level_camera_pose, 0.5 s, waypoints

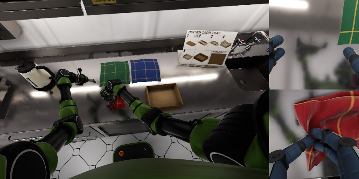R -190 886 392, 3 100 0, 99 -3 11, 0, tips 0 -8 144, 12 3 146, -12 4 145. L -380 826 519, -4 93 37, 99 0 12, 99, tips 0 59 146, 12 -58 147, -12 -58 147. Base. Camera 928, 0 88 48, 100 0 0
R452722348503600500599497511000t500500500i500500500m500500500 L405706380496593537599500512099t500500500i500500500m500500500 B500500500

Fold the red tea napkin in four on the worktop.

R455713348502600500599498511000t500528483i500478487m500481490 L405706380496593537599500512100
